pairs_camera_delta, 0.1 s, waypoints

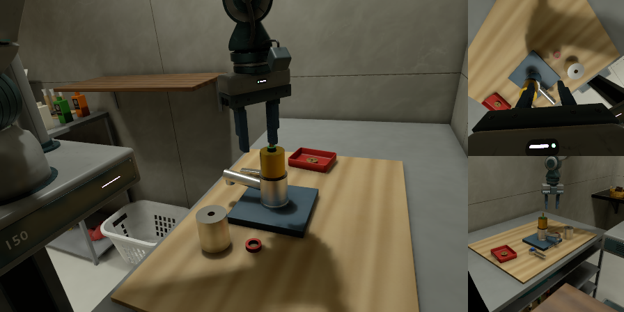R 43 -27 526, 10 91 40, -90 26 -36, 46. Base. Camera 392, -10 -91 -40

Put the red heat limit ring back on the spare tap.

position x=-15 y=+116 z=-9 rotation rx=-3.7 ry=-35.8 rz=-15.7 | base forward=+0 left=+0 turn_left=+0.0
